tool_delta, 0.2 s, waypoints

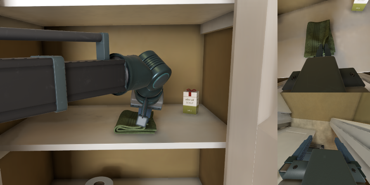R 362 281 -299, 0 100 0, 0 0 -100, 80. L 12 204 659, -6 68 73, 99 13 -3, 6. Camera 1065, 0 18 98, 100 1 0

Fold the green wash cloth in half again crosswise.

R500500500500500500500 L520491485502515503501
